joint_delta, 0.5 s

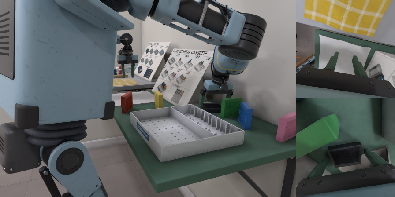R joints 76 35 -86 72 -101 59 -18, 559 -209 25, 16 23 -96, -81 59 1, 110. L joints 80 50 -80 90 -102 84 -75, 490 311 114, 0 -1 -100, 91 -42 0, 44. Torso joints 509. Base. Camera -276 -643 308, 67 69 -27, 71 -70 -1

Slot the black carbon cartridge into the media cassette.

R488493506486507479471500
